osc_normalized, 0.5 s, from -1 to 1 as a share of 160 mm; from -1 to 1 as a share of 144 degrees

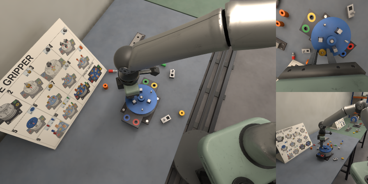R 401 405 102, 0 0 -100, -99 11 0, 31. Base. Camera 155 464 686, 37 -14 -92, -34 -94 1

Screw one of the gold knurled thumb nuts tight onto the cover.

[0.001, 0.000, -0.004, 0.000, 0.000, 0.438, 0.44, 0.000, 0.000, 0.000]
